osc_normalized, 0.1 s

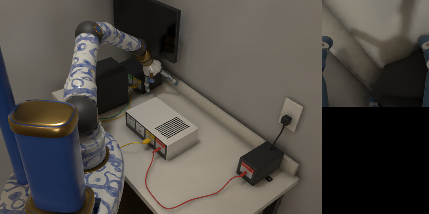R 695 -194 59, 30 -42 -86, 46 85 -26, 142, tips 0 -82 147, 71 41 146, -76 40 145. Base. Camera -732 -294 1000, 79 5 -61, 10 -99 4

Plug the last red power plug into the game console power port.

[-0.022, 0.022, -0.001, 0.008, 0.005, -0.037, -0.92, 0.000, 0.000, 0.000, 0.000, 0.000, 0.000, 0.012, 0.006, -0.001, 0.000, 0.000, 0.000]
